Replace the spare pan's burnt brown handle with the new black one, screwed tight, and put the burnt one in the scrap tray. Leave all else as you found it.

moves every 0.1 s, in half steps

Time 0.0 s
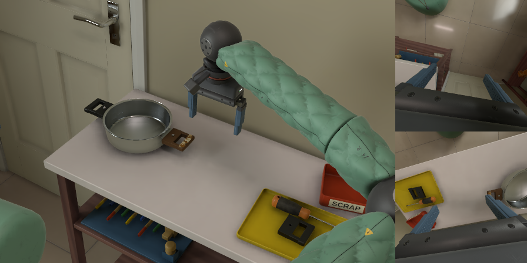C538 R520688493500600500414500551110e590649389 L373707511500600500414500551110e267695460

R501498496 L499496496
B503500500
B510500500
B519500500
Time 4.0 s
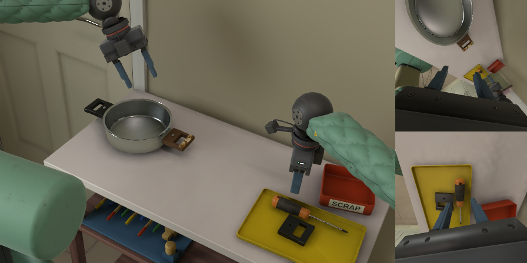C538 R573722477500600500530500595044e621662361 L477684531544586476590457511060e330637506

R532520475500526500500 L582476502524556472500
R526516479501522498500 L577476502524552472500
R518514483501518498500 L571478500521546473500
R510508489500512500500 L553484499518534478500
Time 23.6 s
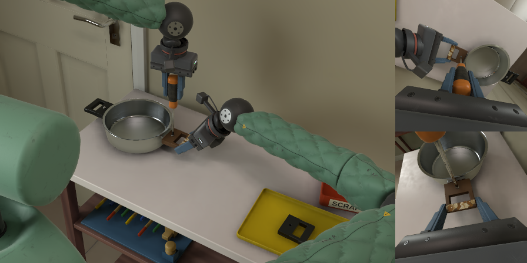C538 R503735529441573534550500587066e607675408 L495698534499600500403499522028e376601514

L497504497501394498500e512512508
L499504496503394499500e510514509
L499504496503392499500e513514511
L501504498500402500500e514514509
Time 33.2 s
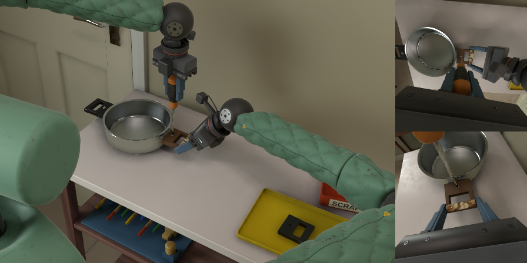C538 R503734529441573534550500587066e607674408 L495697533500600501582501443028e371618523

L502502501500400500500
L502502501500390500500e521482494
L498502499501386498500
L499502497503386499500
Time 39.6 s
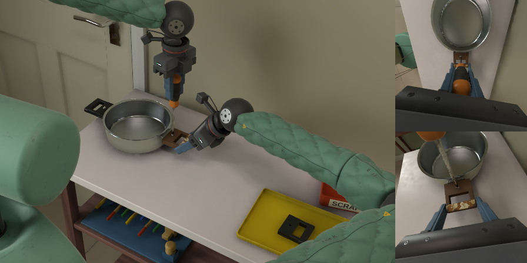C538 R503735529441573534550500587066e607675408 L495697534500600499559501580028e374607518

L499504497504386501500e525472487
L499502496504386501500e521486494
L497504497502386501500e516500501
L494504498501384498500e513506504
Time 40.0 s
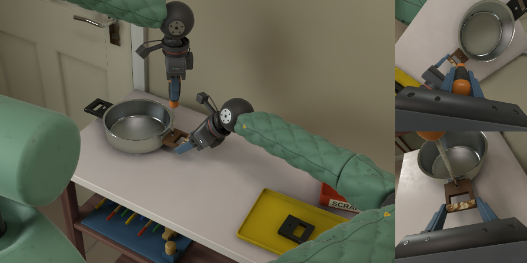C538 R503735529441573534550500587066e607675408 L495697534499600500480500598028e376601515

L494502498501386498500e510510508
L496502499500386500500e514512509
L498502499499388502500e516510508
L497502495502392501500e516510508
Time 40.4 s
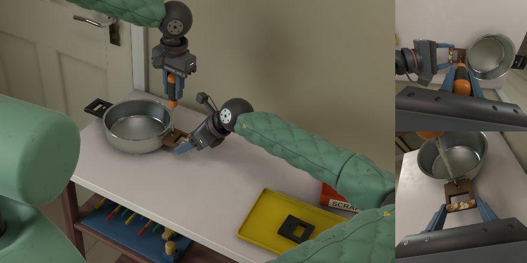C538 R503735529441573534550500587066e607674408 L495697534500600499415500552028e376601514

L497502495502392501500e515510507
L498502493502392501500e516512509
L499502496500388500500e516514509
L499502496500392500500e516514509
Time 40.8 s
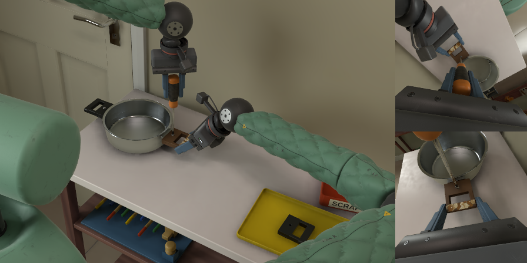C538 R503735529441573534550500587066e607674408 L494697534500600501403500475028e376600514

L499502497498392499500e516516509
L499502496500414500500e515516511
L499502496500456500500
hold
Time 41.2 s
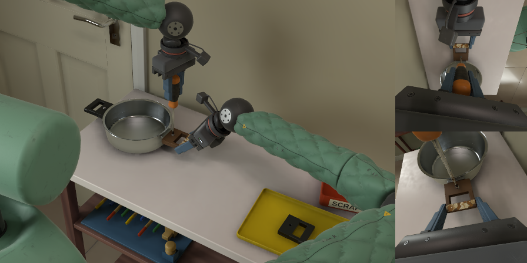C538 R503735529441573534550500587066e607674408 L495697533500600501432500426028e376600514

hold
hold
L498496499498482499500
L499490496500476500500e512512508
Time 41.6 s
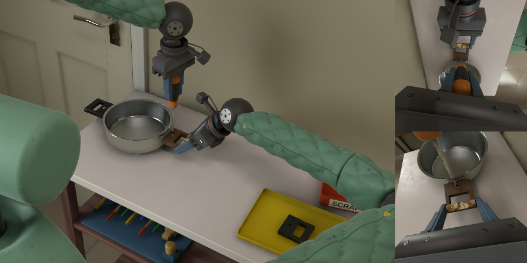C538 R503735529441573534550500587066e607674408 L495697534500600501434500425028e376600514

L499490497500522500500e507528517
L498494499500580500500e502544526
L498496499500606500500
L501496498499610502500e502548526
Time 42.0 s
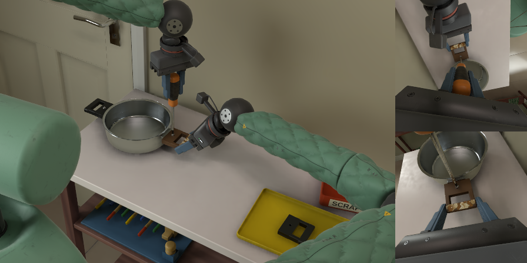C538 R503735529441573534550500587066e607674408 L494696534500600500410500457028e373605517

L503496499499612502500
L499498497500612500500e503548524
L499496497500614500500
L499496497500610500500e506544521
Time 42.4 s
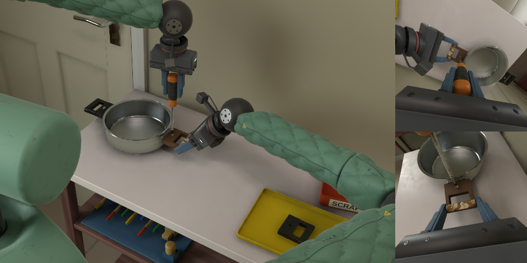C538 R503735529441573534550500587066e607674408 L494696534500600500407500538028e371613521

L501496498500612500500
L504498499499610502500e511542518
L504498499499614502500
L501498496500612500500e510538516
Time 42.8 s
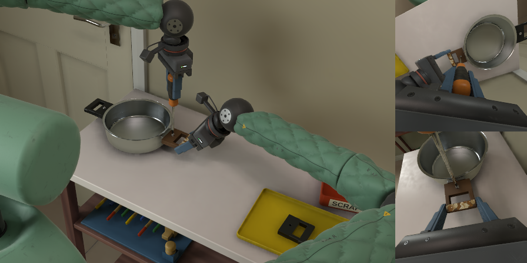C538 R503735529441573534550500587066e607675408 L495696534499600500466500594028e370620524

L501496496500614500500
L499496497500614500500e510538516
L501496496500610500500
L501498496500610500500e513532513
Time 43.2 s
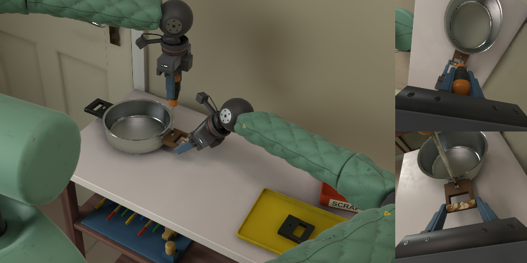C538 R503735529441573534550500587066e607674408 L495696534500600500547500588028e369626526

L505498497499614502500
L503496497499612502500
L500496494500612500500e511508504
L500496494500614500500
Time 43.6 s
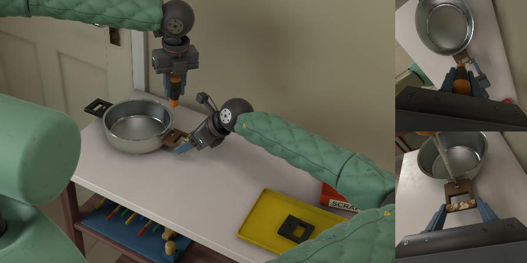C538 R503735530441573534550500587066e607674408 L495696534499600500597501522028e369629526

L499496496500610500500e513506504
L499496496500612500500
L499498496500610500500e511506504
L499504496500584500500e516486497
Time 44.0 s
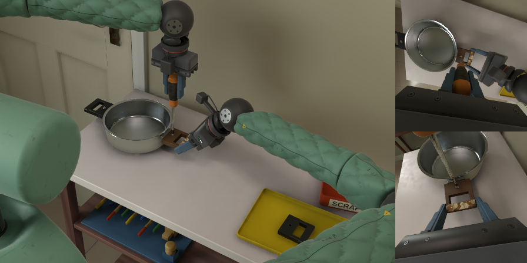C538 R503735529441573534550500587066e607674408 L495696534500600500583501444028e369628526

L501508496500552500500e520462490
L501504498500494500500e526452485
L501504498500442500500e525464489
L502504501500414500500
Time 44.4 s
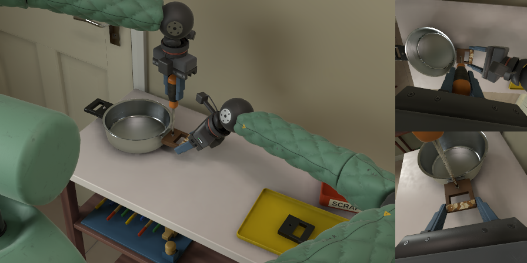C538 R503735529441573534550500587066e607674408 L495697533500600500582501442028e371618523

L502504501500400500500
L502504501500390500500e521482494
L499504497503384499500
L499504497503386499500
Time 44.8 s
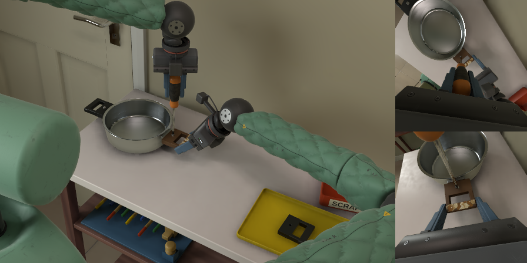C538 R503735529441573534550500587066e607674408 L495697534499600500599501516028e373611520

L500504500502392501500e517496499
L499504502500398500500
L496504501501394498500
L497504497503390499500e522476490
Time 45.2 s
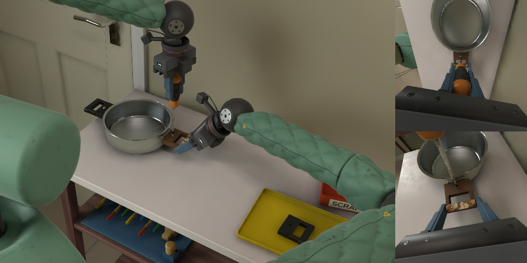C538 R503735529441573534550500587066e607675408 L495697534500600499560501580028e374606517

L497504497502386501500
L501504498501386503500e527484494
L501504498501386503500e521498501
L496504499500386500500e515508505
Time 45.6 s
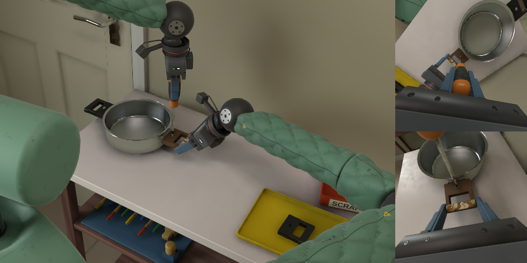C538 R503735529441573534550500587066e607675408 L495697534499600500479500598028e376601515

L494504498501388498500e510510508
L496504499500388500500e512510508
L497504495502392501500e514512509
L497504495502392501500e514512509
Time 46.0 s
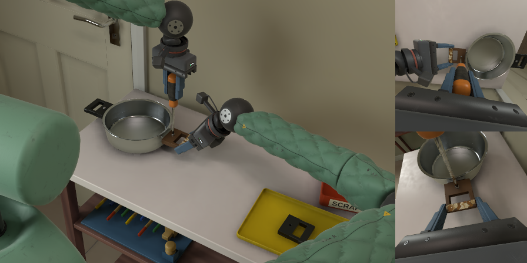C538 R503735529441573534550500587066e607674408 L495697534500600500415500553028e376600514

L497504497500388500500e514512509
L499504496500390500500e514514509
L497504495500392500500e516514509
L499504496500392500500e514514509
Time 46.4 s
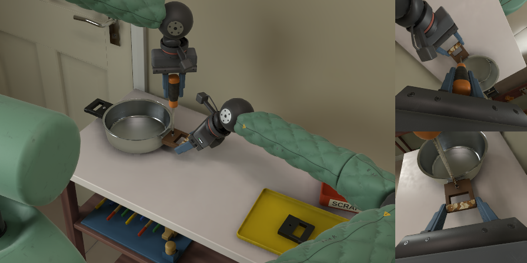C538 R503735529441573534550500587066e607675408 L495697534500600501403500476028e376600514

L499504497498390499500e513514511
L499504496500414500500e515516511
L499504496500458500500
hold
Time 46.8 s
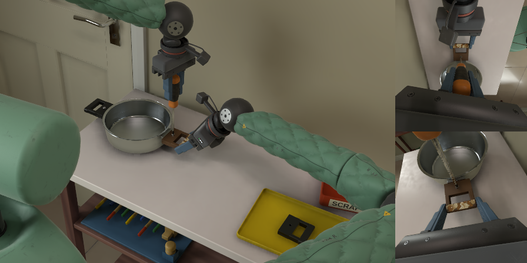C538 R503735529441573534550500587066e607674408 L495697534500600501432500426028e376600514

hold
L498496499498482499500
L498490499498476499500e510512508
L499488497500524500500e504530518
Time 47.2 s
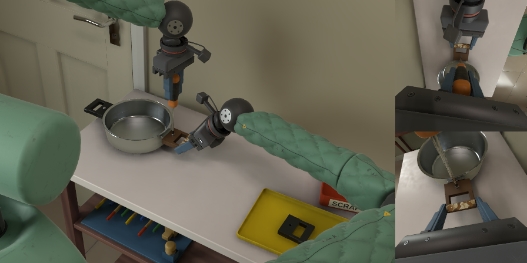C538 R503735529441573534550500587066e607675408 L494696534500600500440500420028e375600514

L499492497500582500500e499546527
L499496497500608500500e499550527
L498498499500612500500
L500496500500614500500e504548525
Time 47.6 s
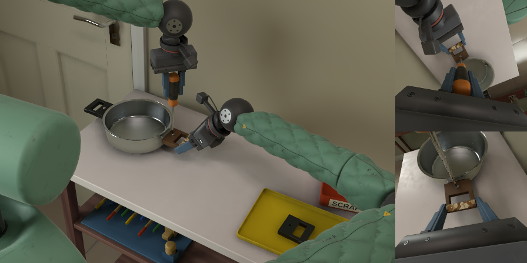C538 R503735529441573534550500587066e607674408 L494696534500600500402500479028e372608518

L501496498500610500500
L501498498500612500500e507546523
L503498499499614502500
L503496499499614502500e510544520
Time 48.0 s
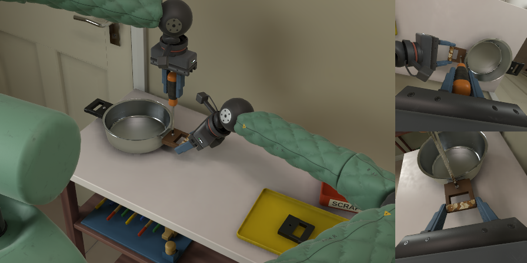C538 R503734529441573534550500587066e607674408 L494696534499600500418500558028e371615522

L501496496500614500500
L501498498500612500500e507540517
L503496497500610500500
L501498496500610500500e511538516
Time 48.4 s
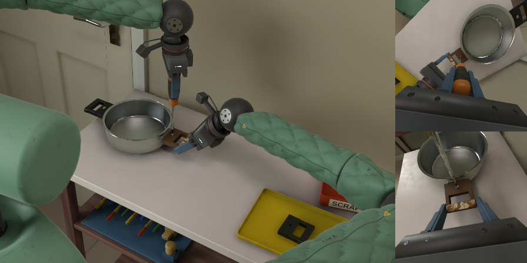C538 R503735529441573534550500587066e607674408 L495696534499600500490500599028e370622524

L501496496500610500500
L499498496500614500500e510536514
L501496496500614500500
L501498496500612500500
